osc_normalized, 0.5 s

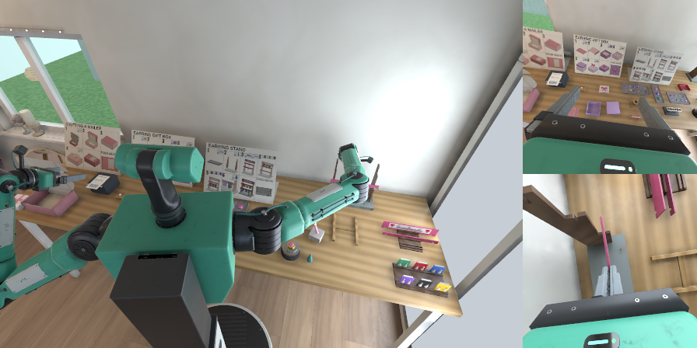R 605 -773 143, -11 -41 -91, -96 27 -1, 3. L 337 452 488, 80 -29 -53, -34 -94 0, 110. Base. Camera -412 -236 1096, 76 -1 -65, -3 -100 -2

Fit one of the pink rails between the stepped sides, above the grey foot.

[-0.006, 0.001, -0.013, 0.009, -0.004, 0.000, 1.00, -0.002, -0.001, 0.001, 0.000, 0.000, 0.000, -1.00, 0.000, 0.000, 0.000]
